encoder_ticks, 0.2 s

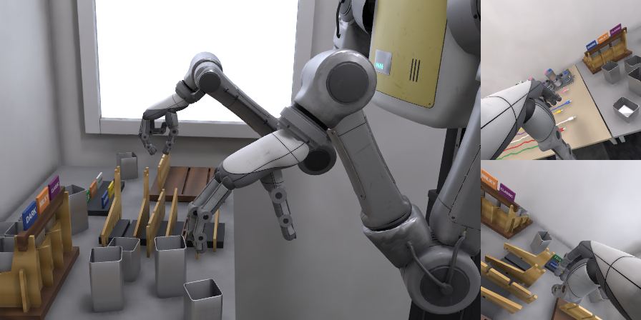R joints 3 16 11 125 10 -91 12, 506 -433 187, 3 -1 -100, 97 -25 3, 16, tips 16 35 134, 25 67 136, 7 66 135, -11 43 71. L joints 7 -2 -17 144 -12 -115 11, 444 199 261, 0 0 -100, -100 0 0, 104, tips 9 10 133, 25 -112 135, 6 -113 135, -11 -113 131. Torso joints 812. Base. Camera 599 777 560, -23 -92 -31, -97 23 4
2078,2230,2173,3470,2159,1010,2185,16,16,35,134,25,67,136,7,66,135,-11,43,71,2132,2029,1853,3686,1908,736,2169,104,9,10,133,25,-112,135,6,-113,135,-11,-113,131,812,0,0,2048

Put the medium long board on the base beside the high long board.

2095,2198,2102,3482,2102,981,2226,15,16,34,134,25,67,136,7,66,135,-11,43,71,2133,2028,1854,3686,1908,735,2169,104,9,10,133,25,-112,135,6,-113,135,-11,-113,131,812,0,0,2048
